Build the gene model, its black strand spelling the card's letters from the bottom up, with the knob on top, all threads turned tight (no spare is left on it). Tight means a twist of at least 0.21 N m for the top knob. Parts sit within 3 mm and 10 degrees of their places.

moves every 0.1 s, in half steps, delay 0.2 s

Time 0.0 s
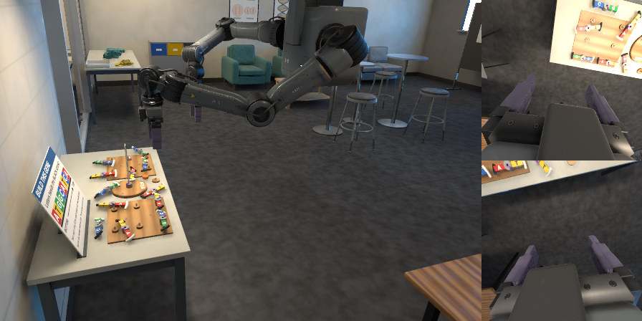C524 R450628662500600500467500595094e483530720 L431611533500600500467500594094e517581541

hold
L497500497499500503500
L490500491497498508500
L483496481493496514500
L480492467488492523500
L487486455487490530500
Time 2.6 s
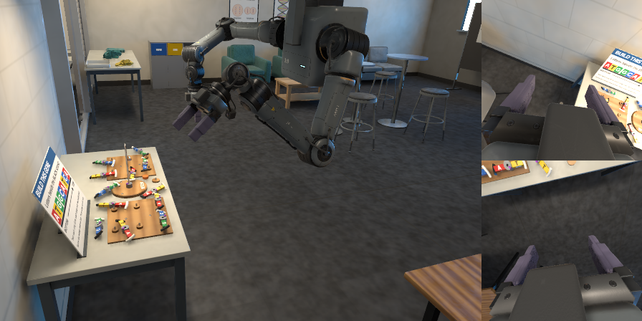C524 R449629661500600499467500595094e483530720 L462584484437565459445500584094e564607519

R479502470490498507500
R474502463488496507500e495512493
R465502454485496511500e494520492
R459502446483496512500e495520493
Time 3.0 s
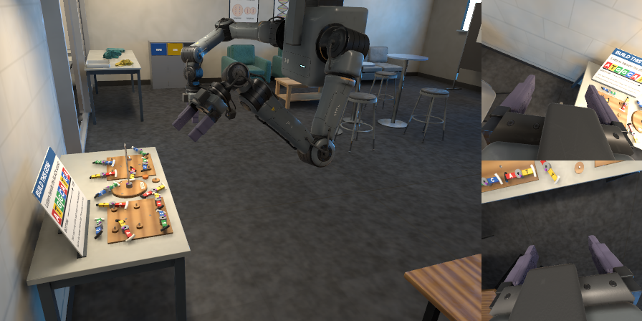C524 R446629656497600494466505594094e482531719 L462584484437565459445500584094e564607519

R454498439479496513500e494520492
R447496436478498516500e494520492
R443494433477498518500e497528493
R436488427474498522500e495530489
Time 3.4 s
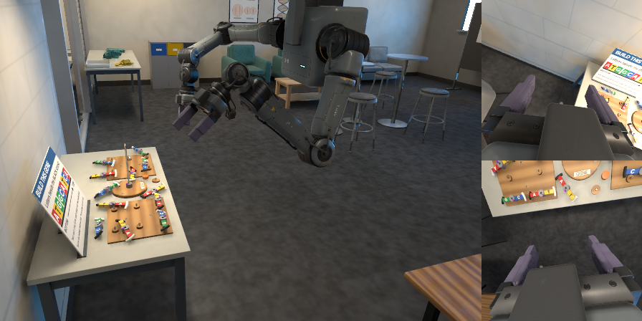C524 R435629642486597478462515591094e480536716 L462584484437565459445500584094e564607519

R432484427473500523500e498534490
R426478429471502523500e501538491
R422474433470504526500e502542490
R415470443471508528500e504546490
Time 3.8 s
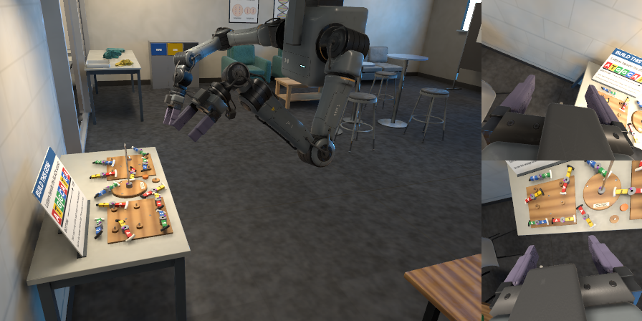C524 R422626628474589462458525587094e479542714 L462583484437565459445500584094e564607519

R411466453471512530500e506546489
R404460469473514533500e509548490
R397454488476518536500e512554488
R391450510482522540500e515560485
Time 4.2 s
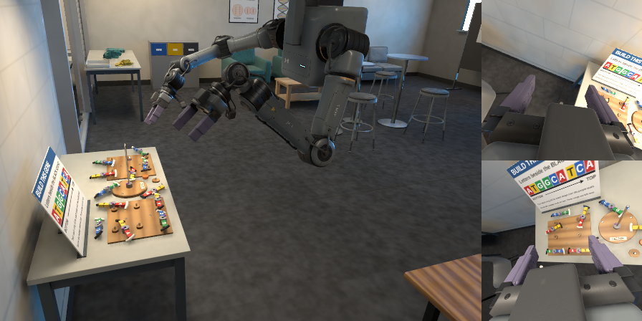C524 R403619616454571447458535584094e479551711 L462583484437565459445500584094e564607519

R390446527495524544500e516560480
R394446547510526544500e513558475
R407448557524524540500e512552471
R425458563533522532500e510548467
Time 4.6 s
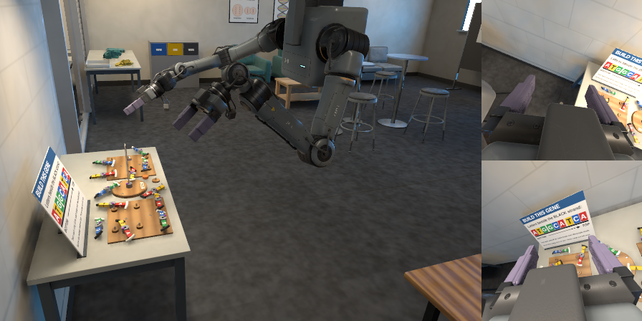C524 R379608619427549451461529587094e482563708 L462584484437565459445500584094e564607519

R441466565540520522500e507544465
R453476563545518513500e504538464
R465486565548516506500e503534462
R477500569549514497500e505534461
